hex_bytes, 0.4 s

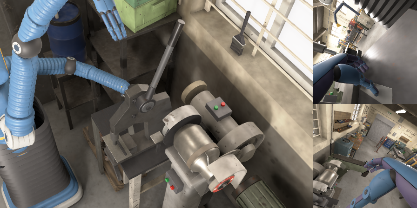R -87 853 993, 27 96 10, 35 0 -94, 116, tips 15 -27 139, 23 111 142, 6 111 142, -11 111 137. L -75 1950 1281, 12 95 -28, 57 16 80, 62, tips 15 -3 143, 23 -80 142, 6 -80 142, -11 -81 137. Camera 2801, 5 80 60, 100 -6 0

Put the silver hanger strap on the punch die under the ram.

7FC8007FD80080080000080080080080080080080080080080080080084F80781F800800800752800800800800800800800800800800800800
